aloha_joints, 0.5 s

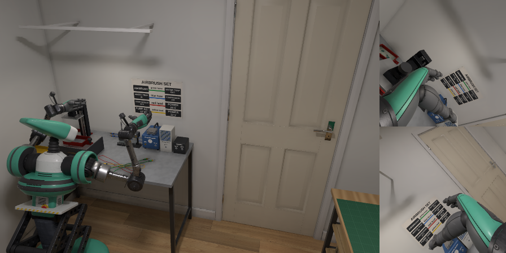R joints 38 66 80 123 74 -91 86, 334 -485 445, 91 41 -2, 40 -88 25, 96, tips 15 -12 123, 21 106 124, 4 106 125, -13 107 122, -28 104 102. L joints 117 14 -36 122 38 -100 145, 475 -53 444, 46 -89 0, -88 -46 14, 96, tips 15 12 123, 21 -106 124, 4 -106 125, -13 -107 122, -28 -104 102. Torso joints 65. Base. Camera -1185 -1025 1097, 90 14 -42, 15 -99 0
[2.049, 0.252, -0.634, 2.121, 0.663, -1.742, 2.538, 1.00, 0.015, 0.012, 0.123, 0.021, -0.106, 0.124, 0.004, -0.106, 0.125, -0.013, -0.107, 0.122, -0.028, -0.104, 0.102, 0.670, 1.153, 1.394, 2.145, 1.292, -1.582, 1.494, 1.00, 0.015, -0.012, 0.123, 0.021, 0.106, 0.124, 0.004, 0.106, 0.125, -0.013, 0.107, 0.122, -0.028, 0.104, 0.102, 0.065, 0.000, 0.000, 0.000]

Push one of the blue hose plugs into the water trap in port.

[2.048, 0.253, -0.635, 2.121, 0.663, -1.742, 2.538, 1.00, 0.015, 0.012, 0.123, 0.021, -0.106, 0.124, 0.004, -0.106, 0.125, -0.013, -0.107, 0.122, -0.028, -0.104, 0.102, 0.670, 1.151, 1.394, 2.146, 1.291, -1.581, 1.493, 0.78, 0.015, -0.012, 0.123, 0.016, 0.106, 0.124, 0.006, 0.046, 0.087, -0.011, 0.040, 0.089, -0.022, 0.050, 0.099, 0.065, 0.000, 0.000, 0.000]
